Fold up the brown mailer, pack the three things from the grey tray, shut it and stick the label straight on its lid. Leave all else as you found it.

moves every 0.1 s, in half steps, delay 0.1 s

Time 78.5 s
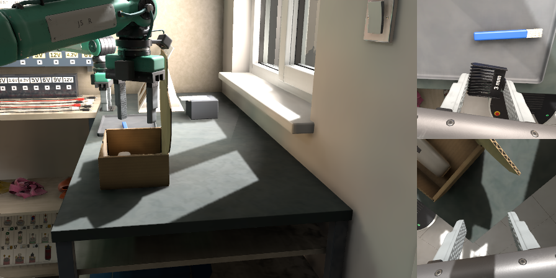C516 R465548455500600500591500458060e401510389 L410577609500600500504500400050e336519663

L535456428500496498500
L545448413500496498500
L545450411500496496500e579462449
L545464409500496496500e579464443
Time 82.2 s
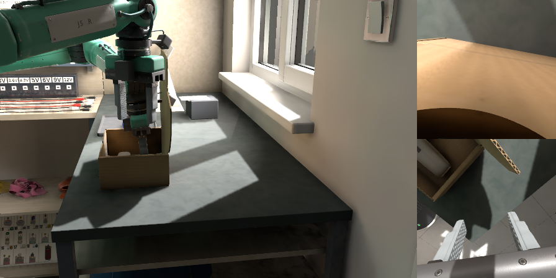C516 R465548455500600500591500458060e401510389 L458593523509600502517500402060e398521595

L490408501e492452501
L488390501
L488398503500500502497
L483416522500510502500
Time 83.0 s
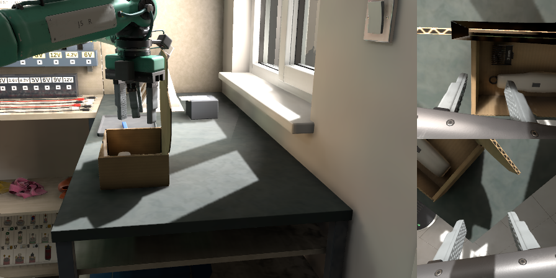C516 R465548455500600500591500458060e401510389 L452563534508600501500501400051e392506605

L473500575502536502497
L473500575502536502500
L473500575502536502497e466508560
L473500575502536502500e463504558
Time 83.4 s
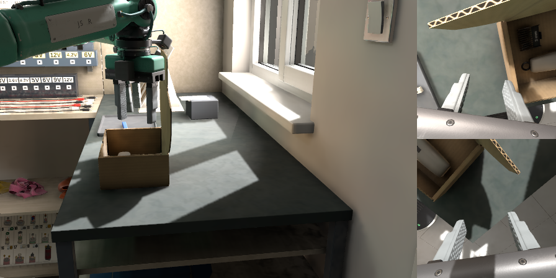C516 R465548455500600501591500458060e401510389 L446564550507600499472501404045e385508620

L473498575502536502497
L473502575502536502500
L473504575502534502497
L471506575502534502500
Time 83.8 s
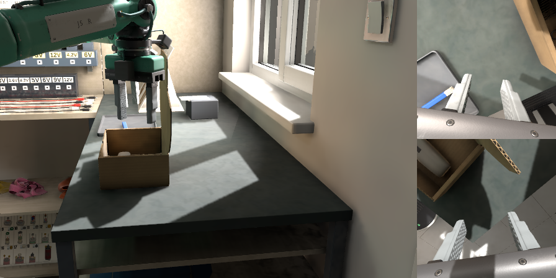C516 R465548455500600500591500458060e401510389 L440564566505600499447501415039e376510633

L471510573502536502497e458514545
L473514571504536502500e459512541
L473518571504536502497e459516539
L473520571502536502500
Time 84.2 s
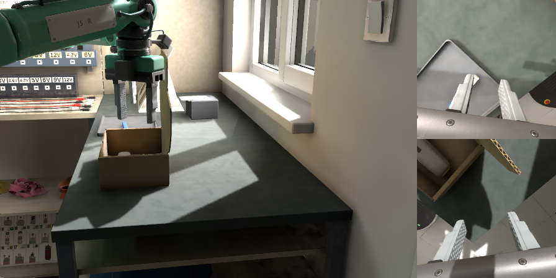C516 R465548455500600500591500458060e401510389 L434567582503600499426502433033e366513644

L473522571502536502497
L473522571502536502500
L474526563502536502500
L480538548502536502500
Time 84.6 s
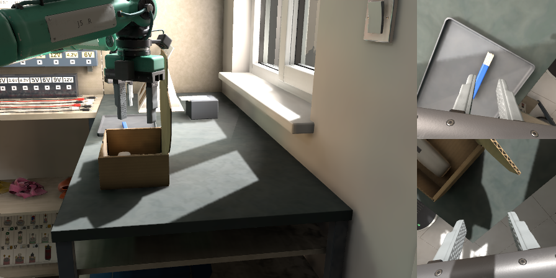C516 R465548455500600500591500458060e401510389 L428572598501600499410500456030e356518653

L486548531502534502500e487518510
L494532515502520500500
L498508504502506500497
hold
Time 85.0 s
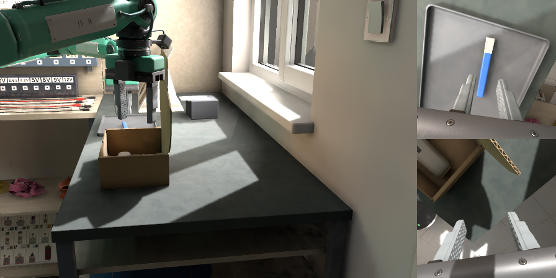C516 R465548455500600500591500458060e401510389 L426580604500600500403500474028e351522657

L498498498500500500500
hold
L498498500
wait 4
L498498498
hold
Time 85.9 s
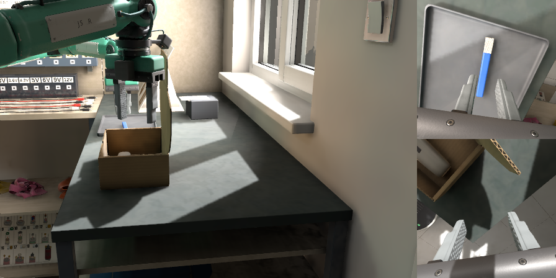C516 R465548455500600500591500458060e401510389 L426580603500600500403500474027e351522657

hold
hold
L500532502
L502564504500498500500
L501560506
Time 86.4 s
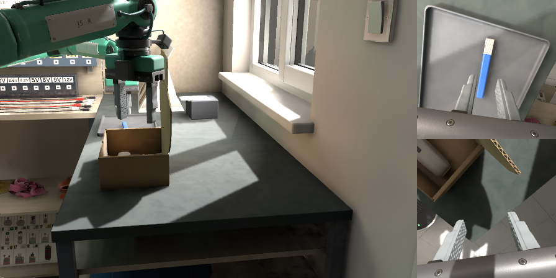C516 R465548455500600500591500458060e401510389 L426583603500600500403500474027e351523657

L500536502500498498500
L498518500
L498508500
hold
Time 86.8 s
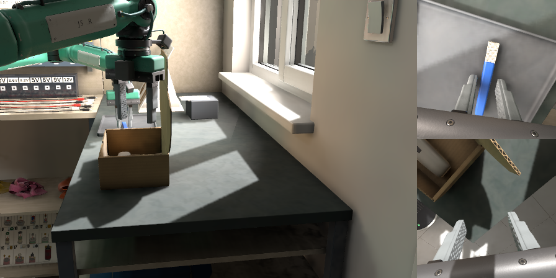C516 R465548455500600500591500458060e401510389 L427593604500600500404500473027e351527657

hold
L498498500500500500497
hold
L498498500500500500497
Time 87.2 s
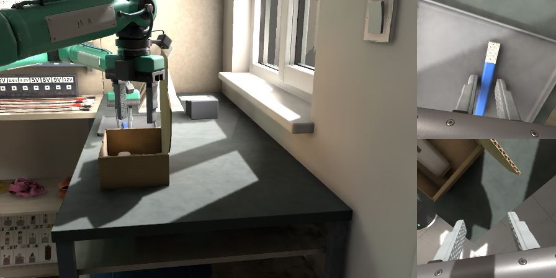C516 R465548455500600500591500458060e401510389 L427593604500600500404500473024e352527657

hold
L498498500500500500497
hold
L498498498500500500497
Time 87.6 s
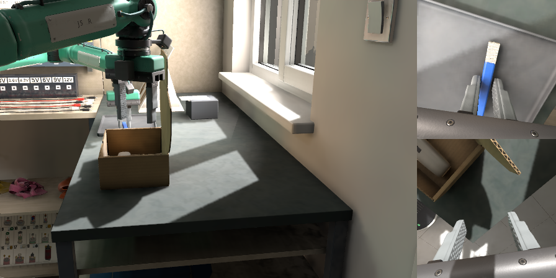C516 R465548455500600500591500458060e401510389 L427593604500600500404500473018e352527657

hold
L498498500500500500497
hold
L498496500
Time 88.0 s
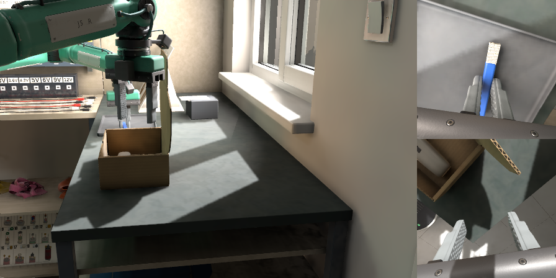C516 R465548455500600500591500458060e401510389 L427593604500600500404500473014e352527657

L498482500
L498464500
L498432500e498468498
L498412500
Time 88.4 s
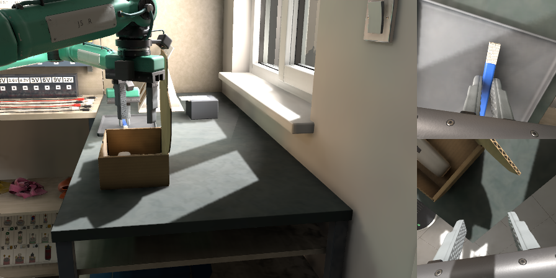C516 R465548455500600500591500458060e401510389 L427589604500600500404500473014e351526657

L498436500
hold
L498498500
hold
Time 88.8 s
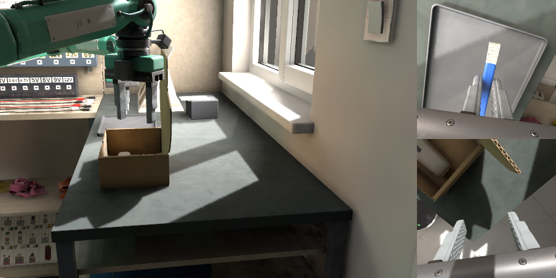C516 R465548455500600500591500458060e401510389 L427577604500600500404500473014e351521657

L501496492
L511482457500502496500
L522468418501502494500
L526460398503502494500e566474452
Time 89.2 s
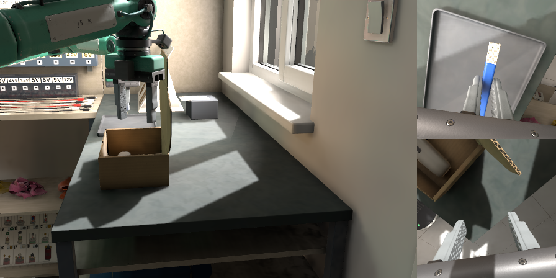C516 R465548455500600500591500458060e401510389 L428576600501600500404501473014e353520655

L526462398503504494500e567468444
L526464398501504492500
L524466400501502492500
L525476396501502494500
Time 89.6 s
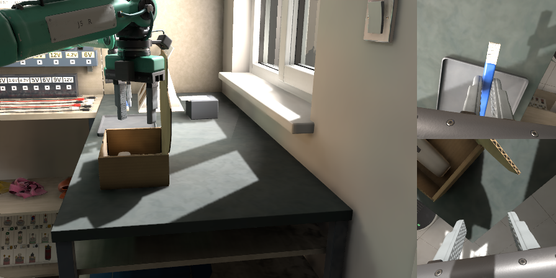C516 R465548455500600500591500458060e401510389 L434568578506600502403506476014e367514644

L527488396501504494500e561484429
L527494394501504492500e560486423
L525496394501502492500e556490418
L525498392501502492500e553494416
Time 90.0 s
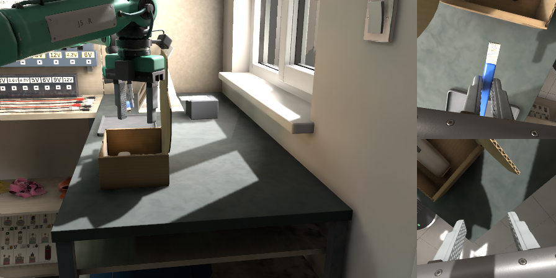C516 R465548455500600500591500458060e401510389 L441564555510599503403511478014e380510628

L527496394501504492500e549498413
L525496394501504494500e546498407
L525498396499502494500e540498406
L525496396499502492500e534498405
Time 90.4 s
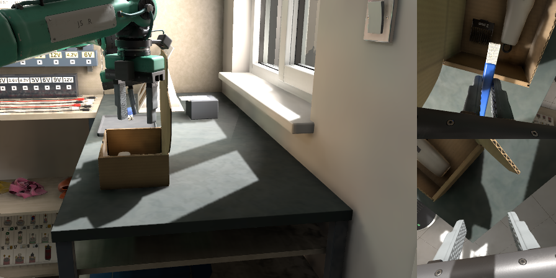C516 R465548455500600500591500458060e401510389 L447564532515599504403515480014e391509609

L525498396501504492500e530502399
L525502396501504492500e524506398
L526516404501502492500e520516404
L524550434e517534429
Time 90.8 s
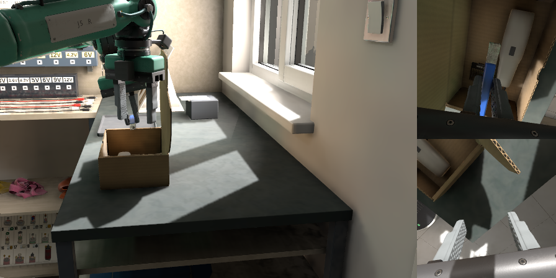C516 R465548455500600500591500458060e401510389 L453564508520598504404520482014e397508587

L522586468e515552460
L521602492e513560479
L522598505e509558489
L516570504
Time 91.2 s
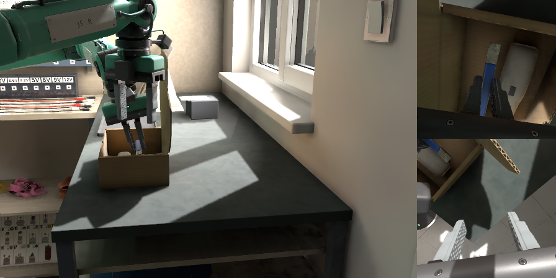C516 R465548455500600500591500458060e402510389 L459581499522598505404522482014e401517576

L508540503
L502520504
L500510504498500500509
L500504502
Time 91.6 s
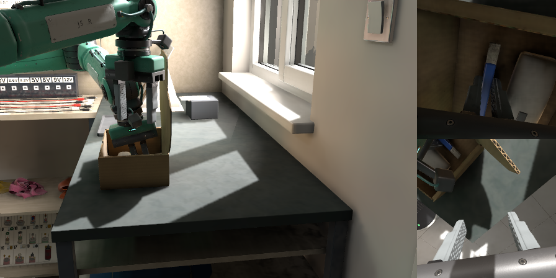C516 R465548455500600500591500458060e401510389 L462592499522597504404522483014e402524575

hold
hold
hold
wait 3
L488458501
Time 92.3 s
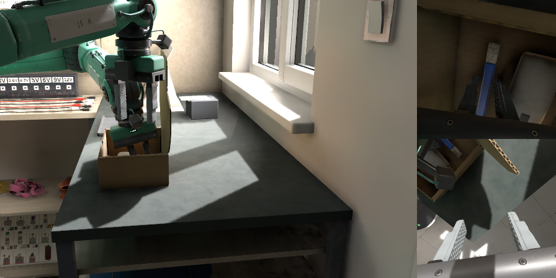C516 R465548455500600500591500458060e401510389 L462593499522598504404522483022e402525575

L478418497
L474398499e491442505
L474400501500500500540
L474404513500498500540
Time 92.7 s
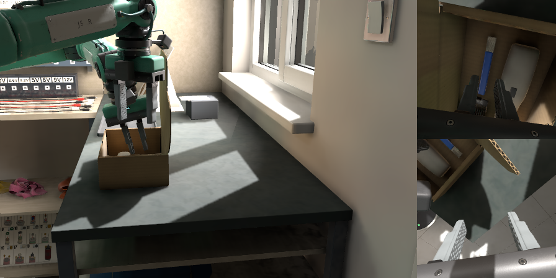C516 R465548455500600500591500458060e401510389 L458576499522597504404523482023e401517577

L474414529498496502540
L473426553492492503524
R500494504500498500490 L473436571489490505500e481474576
R510482515504492498500 L472444579489490507500e476478580
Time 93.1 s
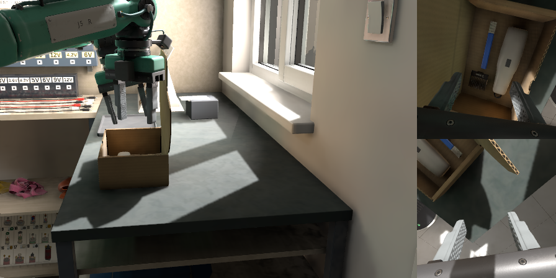C516 R465548455500600501591500458057e402510389 L452558507521598501405520477070e397507585

R523468525511484495500 L472444579489490505500
R529462530513480494500 L474446579489488505500
R529462530513480494500 L478444580489488507497
R529462530513482494500 L497448578489488507500
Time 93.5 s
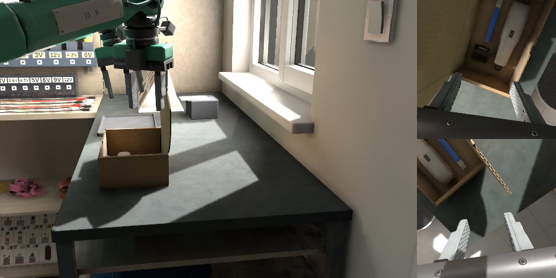C516 R471542460503600508595500470050e404509392 L447546524517598494406515468068e391503604

R528462532513482494500 L521452579489488507497e476494545
R529462530513482494500 L543460574489488505500
R527464527513482495500 L559466566489488505497
R516476518508488497500 L567470563489488505500
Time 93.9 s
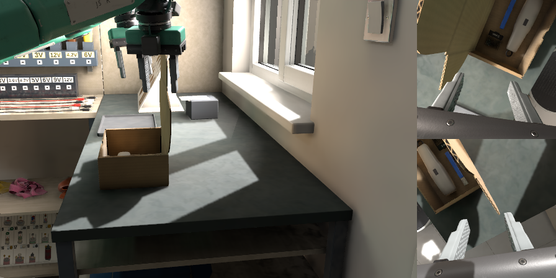C516 R478533466505598518599498483050e407508398 L453537540514598487409507459061e386502615

L561472558491490505497
L536482537494494501500
L509492511498498500497
hold
